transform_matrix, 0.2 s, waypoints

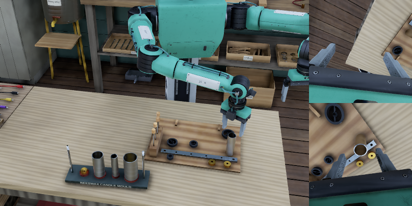R 648 101 922, 0 0 -100, 70 71 0, 68. L 622 357 1048, 0 0 -100, 0 -100 0, 110. Camera 1808 -307 1923, -81 6 -59, 8 100 -1
right matrix: -0.711 0.703 -0.005 0.648 0.703 0.711 0.000 0.101 0.003 -0.003 -1.000 0.922; gripper: 0.068
left matrix: 1.000 0.000 -0.003 0.622 0.000 -1.000 -0.001 0.357 -0.003 0.001 -1.000 1.048; gripper: 0.110

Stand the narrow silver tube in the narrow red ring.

right matrix: -0.711 0.703 -0.005 0.648 0.703 0.711 0.000 0.101 0.003 -0.003 -1.000 0.920; gripper: 0.049
